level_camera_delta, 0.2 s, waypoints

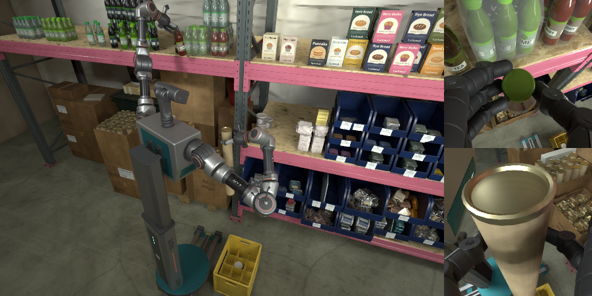R 27 734 1189, -66 46 60, 67 0 74, 51, tips 0 -38 145, 23 84 143, 0 31 146, -23 84 143. L -319 263 1863, 56 59 58, 72 0 -70, 26, tips 0 22 145, 23 -15 146, 0 -21 146, -23 -17 145. Base. Camera 2171, 0 55 83, 100 0 0

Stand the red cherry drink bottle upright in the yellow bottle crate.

R501500498500500500485t500512498i500506496m500483496r500505496 L501498498500500500485t500487495i500507498m500512495r500505499 B497499491
